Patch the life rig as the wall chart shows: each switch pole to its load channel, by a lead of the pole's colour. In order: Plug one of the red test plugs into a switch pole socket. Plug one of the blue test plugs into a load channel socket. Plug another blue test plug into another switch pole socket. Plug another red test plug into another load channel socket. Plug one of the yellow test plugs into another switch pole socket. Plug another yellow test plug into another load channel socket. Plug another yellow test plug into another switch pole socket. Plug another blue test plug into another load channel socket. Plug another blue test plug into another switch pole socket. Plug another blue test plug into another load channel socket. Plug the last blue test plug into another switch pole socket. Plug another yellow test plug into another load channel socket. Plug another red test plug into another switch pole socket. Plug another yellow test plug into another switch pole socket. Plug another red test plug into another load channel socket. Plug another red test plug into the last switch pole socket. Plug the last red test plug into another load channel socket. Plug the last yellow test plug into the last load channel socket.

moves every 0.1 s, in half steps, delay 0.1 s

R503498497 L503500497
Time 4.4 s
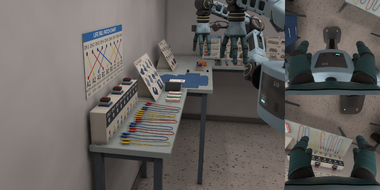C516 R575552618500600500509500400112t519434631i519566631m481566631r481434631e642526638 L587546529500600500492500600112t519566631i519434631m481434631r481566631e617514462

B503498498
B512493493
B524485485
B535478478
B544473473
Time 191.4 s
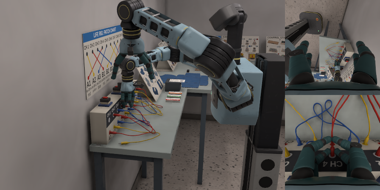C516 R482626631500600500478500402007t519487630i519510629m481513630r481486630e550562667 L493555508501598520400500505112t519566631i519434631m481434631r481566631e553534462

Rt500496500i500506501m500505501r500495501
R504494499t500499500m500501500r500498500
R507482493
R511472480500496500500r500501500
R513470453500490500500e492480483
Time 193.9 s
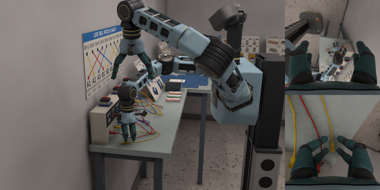C516 R485647575501600501521501402022t519481631i519519631m481519631r481482631e532571631 L493555507501598520400500505112t519566631i519434631m481434631r481566631e553534462

hold
hold
R503498503
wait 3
R503508503
R501518504
R501528504499500499500
R501532501
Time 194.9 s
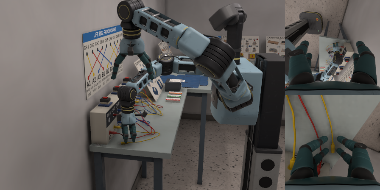C516 R485650575502600501521500402022t519481631i519519631m481519631r481482631e532572631 L493555507501598520400500505112t519566631i519434631m481434631r481566631e553534462

R503524500
Rt500505500i500495500m500495500r500505500
hold
Rt500505500i500495500m500495500r500505500
Rt500501500i500498500m500499500r500502500
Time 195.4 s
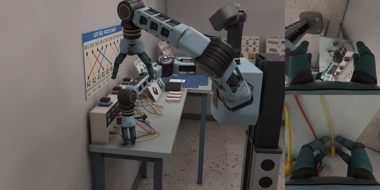C516 R485652575502600501521500402013t519486631i519515631m481514631r481485631e532574631 L493555507501598520400500505112t519566631i519434631m481434631r481566631e553534462

Rt500506498i500491497m500491497r500510497
Rt500513494i500481491m500481491r500520491
Rt500518490i500473484m500472484r500529484
R503502503t500513493i500479488m500474485r500527485
R503500503t500511495i500483490m500476487r500524487
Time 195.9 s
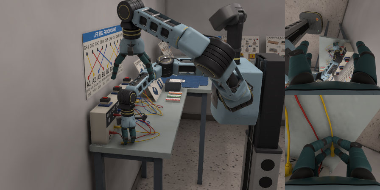C516 R485652575502600500521500402000t519494627i519505627m481511630r481489630e532574631 L493555507501598520400500505112t519566631i519434631m481434631r481566631e553534462

R503492503t500513494i500480488m500473485r500527485
R504482501i500479487m500472484r500528484
R503466500500502500500t500513493
R501450501499506501500
R497430506499520501500
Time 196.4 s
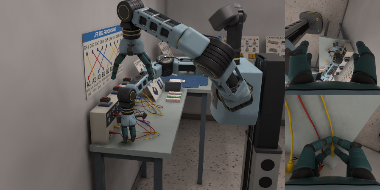C516 R485648575502600500520500402000t519494628i519505628m481511630r481489630e532572632 L493555507501598520400500505112t519566631i519434631m481434631r481566631e553534462

R493416510500536500500e506456506
R486410517501548501500
R480412520501552501500
R476424521500548503500
R474440520499538501500
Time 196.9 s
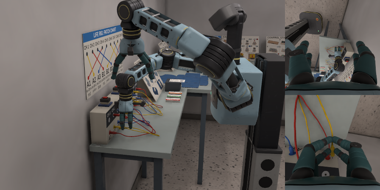C516 R482631578500600500490500401000t519494628i519505628m481511630r481489630e533563634 L493555507501598520400500505112t519566631i519434631m481434631r481566631e553534462

R476462515500524500500
R479480513500514500500
R487492507
hold
hold
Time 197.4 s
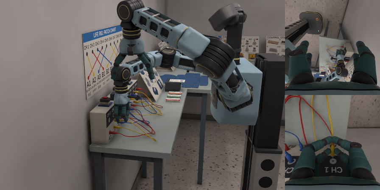C516 R478626580500600500478500402000t519494628i519505628m481511630r481489630e534562633 L493556507501598520400500505112t519566631i519434631m481434631r481566631e553534462

hold
R494498503
R489498503
R484498504
R483500506
R486500506
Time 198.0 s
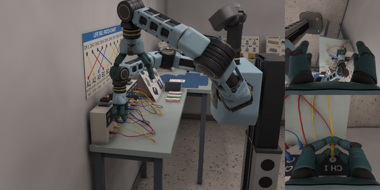C516 R476626580500600500478500402000t519494628i519505628m481511630r481489630e533563631 L493555507501598520400500505112t519566631i519434631m481434631r481566631e553534462

R486500506
R486498506
R484500507
R482500507r500529483
R482502507
